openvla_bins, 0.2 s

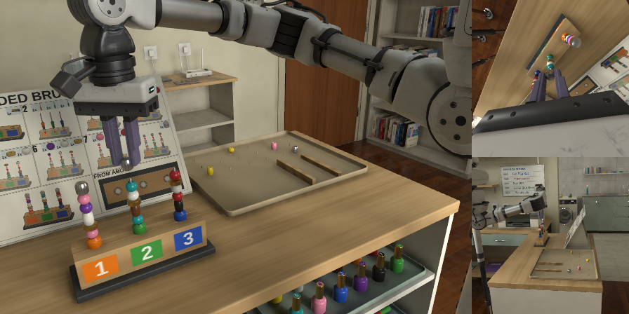R -171 0 575, 3 91 41, -98 -4 17, 18. Base. Camera 426, -3 -92 -39

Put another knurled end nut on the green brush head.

128 135 133 128 128 128 30 128 128 128
